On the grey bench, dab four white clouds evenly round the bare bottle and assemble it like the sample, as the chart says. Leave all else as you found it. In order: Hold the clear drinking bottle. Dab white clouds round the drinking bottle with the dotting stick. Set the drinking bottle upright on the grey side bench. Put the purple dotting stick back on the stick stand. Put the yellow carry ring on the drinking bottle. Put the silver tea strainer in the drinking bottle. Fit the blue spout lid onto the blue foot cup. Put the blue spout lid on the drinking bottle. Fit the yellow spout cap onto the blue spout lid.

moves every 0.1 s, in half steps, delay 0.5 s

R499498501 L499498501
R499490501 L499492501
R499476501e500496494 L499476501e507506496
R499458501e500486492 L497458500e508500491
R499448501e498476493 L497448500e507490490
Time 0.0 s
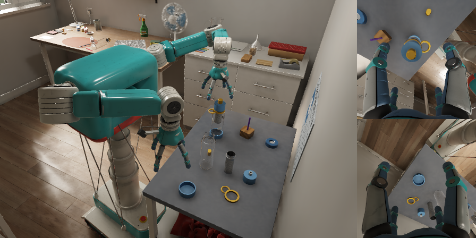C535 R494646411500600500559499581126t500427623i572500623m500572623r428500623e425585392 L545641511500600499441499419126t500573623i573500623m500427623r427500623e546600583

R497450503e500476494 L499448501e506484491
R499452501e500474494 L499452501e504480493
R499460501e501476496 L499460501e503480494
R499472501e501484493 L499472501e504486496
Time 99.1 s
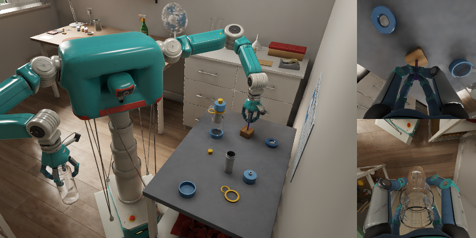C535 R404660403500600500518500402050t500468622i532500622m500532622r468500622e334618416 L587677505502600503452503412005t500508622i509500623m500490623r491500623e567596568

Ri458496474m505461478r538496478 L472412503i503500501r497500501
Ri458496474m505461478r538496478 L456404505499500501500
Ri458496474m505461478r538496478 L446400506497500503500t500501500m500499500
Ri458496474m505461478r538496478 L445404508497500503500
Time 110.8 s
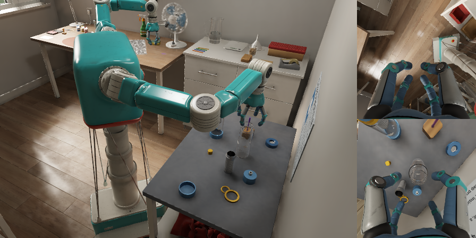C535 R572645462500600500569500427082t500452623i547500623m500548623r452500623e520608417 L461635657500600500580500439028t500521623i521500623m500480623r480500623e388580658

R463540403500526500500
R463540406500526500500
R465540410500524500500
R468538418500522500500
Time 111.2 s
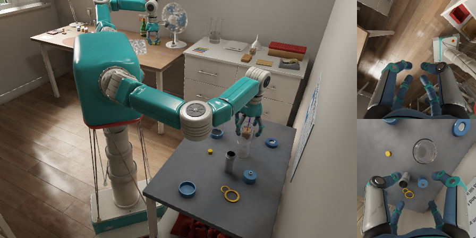C535 R566650448500600500560500420082t500452623i547500623m500548623r452500623e510608403 L461635657500600500580500440028t500521623i521500623m500480623r480500623e388580659

R472540431500520500500
R475546442500518500500
R481554454499516501500
R485562463499514501500
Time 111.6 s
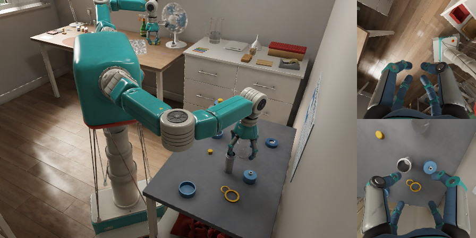C535 R559659428500600500544500410082t500452623i547500623m500548623r452500623e497604391 L461635657500600500580500440028t500521623i521500623m500480623r480500623e388580659

R490568473500514500500
R493570485500512500500
R496568493500508500500
R497560497500506500500
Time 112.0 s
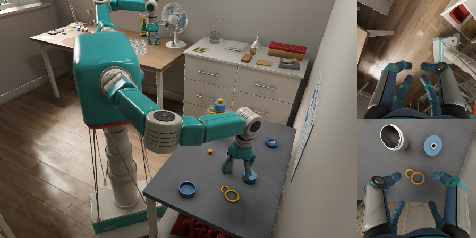C535 R554669415500600500531500405082t500452623i547500623m500548623r452500623e489602386 L461635657500600500580500440028t500521623i521500623m500480623r480500623e388580659

R499542499
R499524501499502499500
R500510500
hold
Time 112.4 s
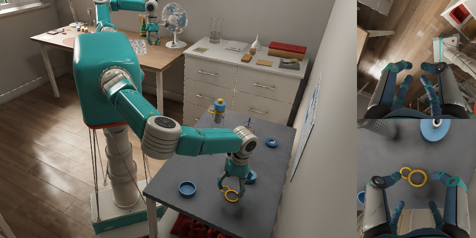C535 R553685411499600500523500403082t500452623i547500623m500548623r452500623e489608386 L461635657500600500580500440028t500521623i521500623m500480623r480500623e388580658

hold
hold
hold
R500500500500510500500t500506500i494500500m500495500r505500500
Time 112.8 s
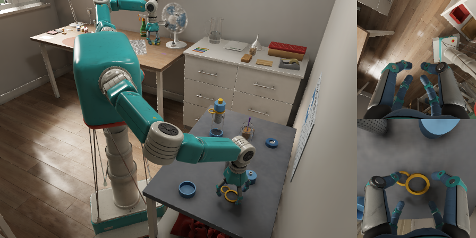C535 R553691411500600500521500402082t500452623i547500623m500548623r452500623e490612387 L461635657500600500580500440028t500521623i521500623m500480623r480500623e388580658

R500502500500520500500
R500506500500534500500m500495500r505500500
R500506500500546500500t500507499i490500499m500490499r511500499
R500506500500546500500t500501500i499500500m500498500r502500500
R501506499500540500500
R500508500500530500500t500497501
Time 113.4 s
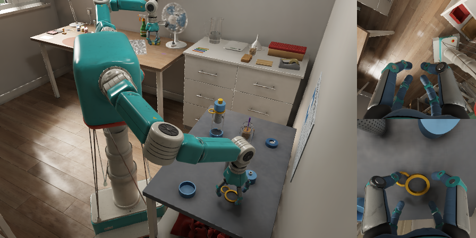C535 R553692411500600500516500401077t500455623i545500623m500546623r454500623e490612387 L461635657500600500580500440028t500521623i521500623m500480623r480500623e388580658

R500510500500520500500
R500510500
R500508500
R500504500
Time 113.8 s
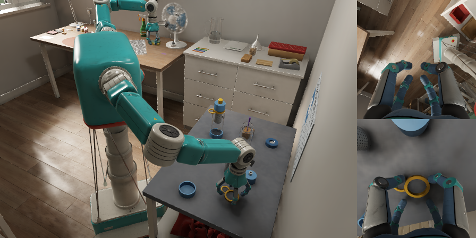C535 R553694411500600500482500402067t500460623i540500623m500540623r460500623e491614387 L461635657500600500580500440028t500521623i521500623m500480623r480500623e388580658

Ri501500501
hold
Ri502500501
R497502500t500504500i497500501m500496501r504500501
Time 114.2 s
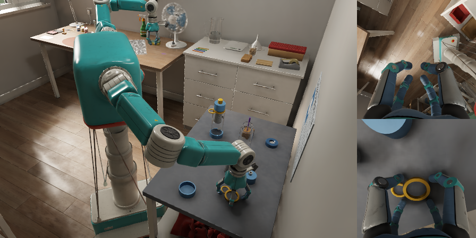C535 R553696411500600500473500404069t500458623i541500622m500541623r458500623e491615387 L461635657500600500580500440028t500521623i521500623m500480623r480500623e388580658

Rt500505500i495500501
Rt500505499m500495500r505500500
Rt500506500i495500500m500495500r505500500
Rt500505500i495500500m500495500r506500500
Rt500505500i495500500m500495500r505500500
Rt500505500i495500500m500495500r505500500
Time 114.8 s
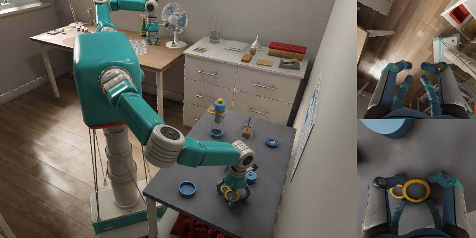C535 R554696411500600500473500404067t500460623i540500623m500541623r459500623e491615387 L461635657500600500580500440028t500521623i521500623m500480623r480500623e388580658

Rt500501500i495500500m500499500r506500500
Ri495500500r503500500
Ri494500500r501500500
hold
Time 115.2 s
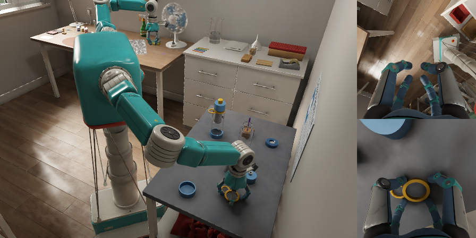C535 R554696411501600500473500404055t500467623i538500623m500535623r464500623e491615387 L461635657500600500580500440028t500521623i521500623m500480623r480500623e388580658

Ri494500500
hold
Ri497500500
Rt500506499i492500498m500491498r509500498
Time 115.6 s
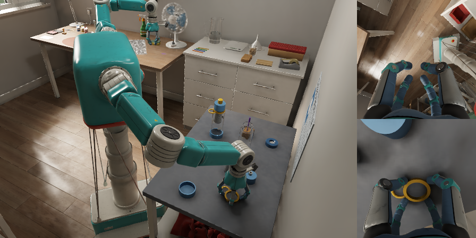C535 R554696411500600500473500404054t500467623i534500624m500535624r466500624e491615387 L461635657500600500580500440028t500521623i521500623m500480623r480500623e388580658

Rt500512497i484500495m500483495r517500495
Rt500516495i478500492m500478493r523500492
hold
Rm500480493r521500493
Ri480500493
hold
R497500500500500500500
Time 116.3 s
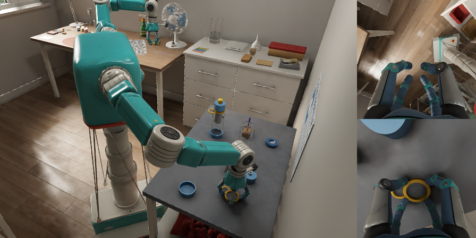C535 R554696411500600500473500404050t500469623i532500623m500532623r468500623e491615387 L461635657500600500580500440028t500521623i521500623m500480623r480500623e388580658

R497492500
R499476501
R503450506
R504432510
R507426518
R510428530
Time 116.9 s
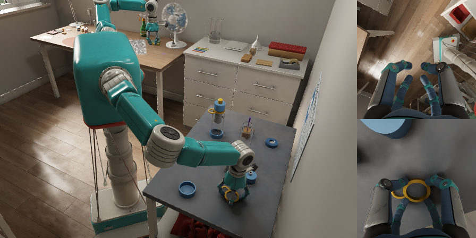C535 R553696411500600500473500404049t500469623i532500623m500532623r468500623e491615387 L461635657500600500580500440028t500521623i521500623m500480623r480500623e388580658

R516432541
R522434555
R525436569
R528438577
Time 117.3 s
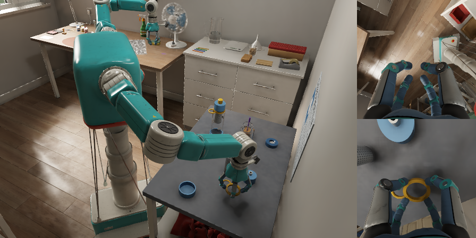C535 R554683413500600500473500404049t500469623i532500623m500532623r468500623e490609387 L461635657500600500580500440028t500521623i521500623m500480623r480500623e388580658

R531438583
R531438583
R531438583
R531438586
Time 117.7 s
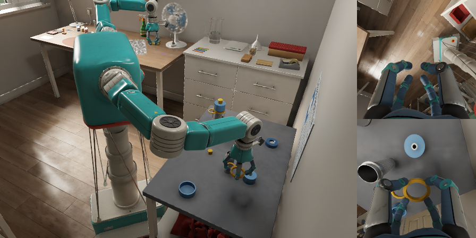C535 R559668427500600500473500404049t500469623i532500623m500532623r468500623e496608390 L461635657500600500580500440028t500521623i521500623m500480623r480500623e388580658

R531438586
R530440584
R529446579e548482569
R525458572e541476564
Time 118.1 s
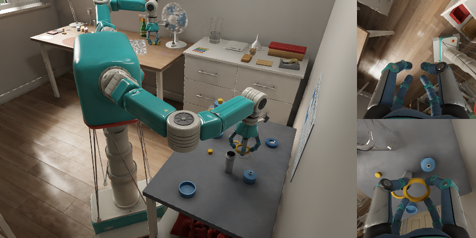C535 R566655445500600500473500404049t500469623i532500623m500532623r468500623e507610400 L461635657500600500580500440028t500521623i521500623m500480623r480500623e388580658

R519476558e528482549
R515496542e522500541
R509510525e510506521
R503514511e504508510
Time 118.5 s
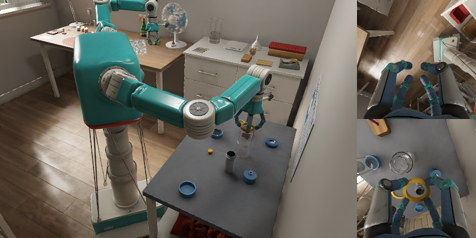C535 R572645460500600500473500404049t500469623i532500623m500532623r468500623e519607414 L461635657500600500580500440028t500521623i521500623m500480623r480500623e388580658

R499510501 Le500498500
hold
hold
hold
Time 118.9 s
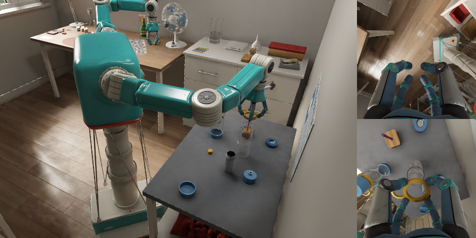C535 R575644470500600500473500404049t500469623i532500623m500532623r468500623e523606423 L461635657500600500580500440028t500521623i521500623m500480623r480500623e388581658

hold
hold
hold
R497506500500500494500
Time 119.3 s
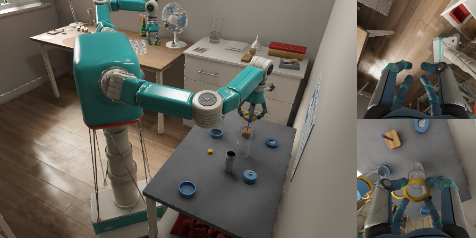C535 R575645471500600500473500404049t500469623i532500623m500532623r468500623e523608423 L461635657500600500580500439028t500521623i521500623m500480623r480500623e388580658

R494516497500500489500
R490524496501500484500e484506468
R491528497503500483500
R490526499503500486500
R493520499503500491500
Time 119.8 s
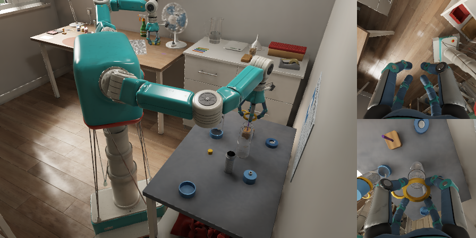C535 R575645471501600500473501404049t500469623i532500623m500532623r468500623e523608423 L461635657500600500580500440028t500521623i521500623m500480623r480500623e388580658

R496514499501500496500
R500506500
R503502500
R506500500
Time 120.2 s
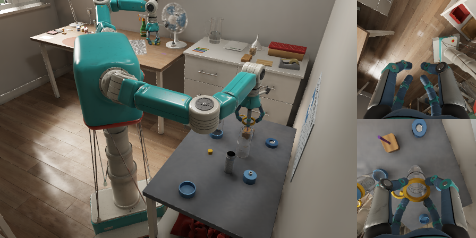C535 R574652470513599502473505404049t500469623i532500623m500532623r468500623e520610416 L461635657500600500580500439028t500521623i521500623m500480623r480500623e388581658

R506500500497500509500
R504500501497500517500
R501500501497500520500t500515494i480499493r520499492
R500500500497500517500i480499493r520499492
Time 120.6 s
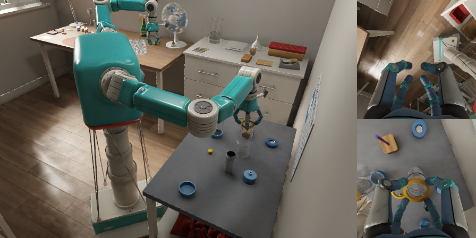C535 R574654470514599502473506404049t500469623i532500623m500532623r468500623e519611416 L461635657500600500580500440028t500521623i521500623m500480623r480500623e388581658

R499502499499500510500i480499493r520499492
Ri480499493r520499493
R497500500i480499493r520499493
Ri480499493r520499493
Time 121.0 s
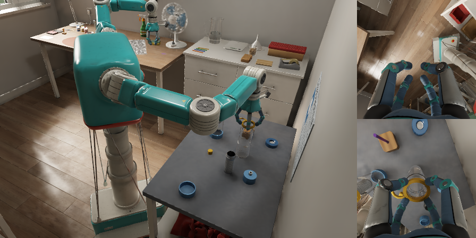C535 R575654470503600500473501404049t500469623i532500623m500532623r468500623e522611420 L461635657500600500580500440028t500521623i521500623m500480623r480500623e388581658

Ri480499494r520499493
Ri480499494r520499493
Ri480499493r520499493
R499504499i480499493r520499493
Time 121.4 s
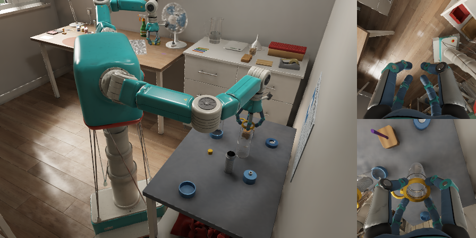C535 R575655470500600500473500404049t500469623i532500623m500532623r468500623e522611422 L461635657500600500580500440028t500521623i521500623m500480623r480500623e388581658

R499512499
R499516499i480499493r520499493
R500516500i480499493r520499493
R497514500i480499493r520499493
R497508500i480499493r520499493
Ri480499493r520499493
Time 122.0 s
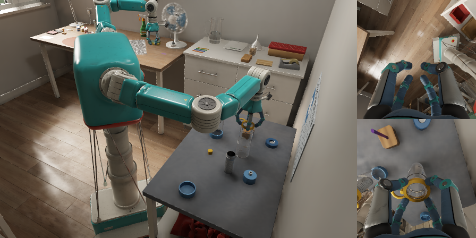C535 R575657470500600500473500404049t500469623i532500623m500532623r468500623e522612422 L461635657500600500580500440028t500521623i521500623m500480623r480500623e388581658

R500498500i480499493r520499493
Ri480499493r520499493
Ri480499493r520499493
Rt500511496i485499495m500485495r515499495
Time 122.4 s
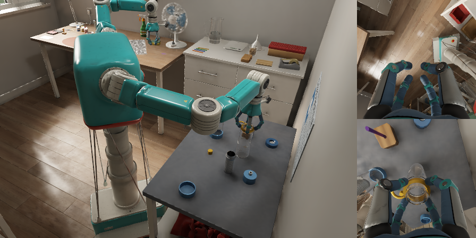C535 R575660470500600500473500404049t500469623i532500623m500532623r468500623e522614421 L461635657500600500580500440028t500521623i521500623m500480623r480500623e388581658

Rt500504499i495500499m500495499r505500499
Rt500499500i501500500m500501500r499500500
Rt500498500i502500500m500502500r498500500
Rt500497500i503500500m500503500r497500500
Rt500496500i504500500m500504500r496500500
Rt500489500i511500500m500510500r489500500
hold
